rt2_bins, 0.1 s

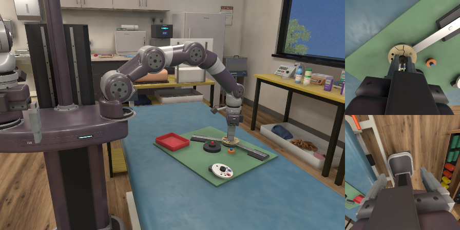R 341 -75 277, 0 0 -100, 0 -100 0, 94. L 24 701 48, 0 0 -100, 91 -41 0, 21. Base. Camera 943 119 518, -90 29 -33, 30 95 1

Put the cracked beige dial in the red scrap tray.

0 128 128 128 128 128 128 0 128 128 134 128 128 128 220 128 128 128
